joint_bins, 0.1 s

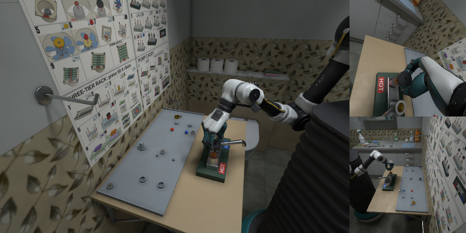R joints 4 9 121 24 -90 -20, 428 -212 158, 0 -1 -100, 88 48 0, 40, tips 15 17 124, 24 73 125, 7 72 125, -10 42 56, -22 42 51. Torso joints 412. Base. Camera 659 284 638, -13 -83 -55, -98 18 -3

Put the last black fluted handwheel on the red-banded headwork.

127 128 126 128 130 127 66 128 128 128 128 128 128 128 128 128 128 128 128 128 128 128 128 128 128 128
